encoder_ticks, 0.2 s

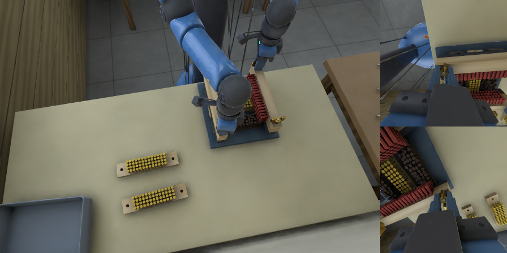R joints -16 14 86 0 -100 -57, 505 -93 124, 0 0 -100, 96 -28 0, 18. L joints -32 -19 121 0 -102 105, 282 91 125, 0 0 -100, 96 -28 0, 18. Torso joints 809. Base. Camera 757 -233 789, -38 5 -92, 17 99 -1
1863,2206,3027,2046,912,1397,18,1689,1834,3424,2048,887,3246,18,809,0,0,2048

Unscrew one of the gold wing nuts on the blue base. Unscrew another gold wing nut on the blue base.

1862,2206,3025,2046,913,1397,46,1691,1833,3424,2049,888,3244,46,809,0,0,2048
